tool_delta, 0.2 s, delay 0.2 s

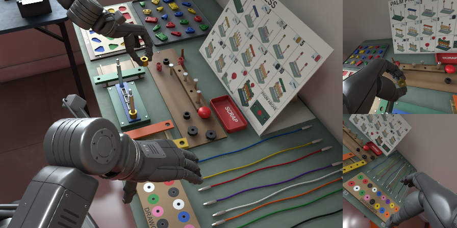R -29 538 323, 0 100 0, 86 0 51, 96, tips 15 -12 123, 21 106 124, 4 106 125, -13 107 122, -28 104 102. L -88 652 805, 29 93 -23, -63 0 -78, 14, tips 16 -31 124, 24 -59 126, 7 -61 125, -10 -43 56, -22 -42 51. Camera 784, -1 74 67, 100 1 0

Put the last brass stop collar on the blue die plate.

R500500501 L484521467487500533486t501486496i498508497m499506497r500501500l500500500
